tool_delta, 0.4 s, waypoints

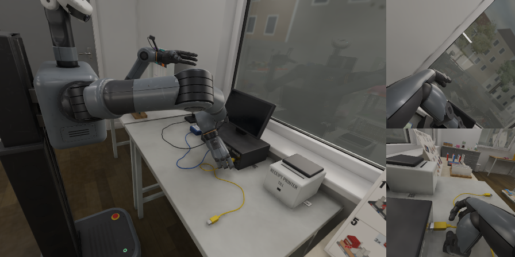R 191 487 661, 41 90 16, 20 9 -98, 12, tips 17 26 108, 26 66 109, 6 44 73, -13 40 66. L -17 105 996, 79 9 -61, -61 5 -79, 96, tips 17 13 122, 29 -106 123, 6 -107 125, -18 -107 121. Base. Camera 1316, 4 44 90, 100 -9 0

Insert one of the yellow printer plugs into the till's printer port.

R500502498499499500492t501504500i500494500m500499502r500500500 L500501500 B500500500
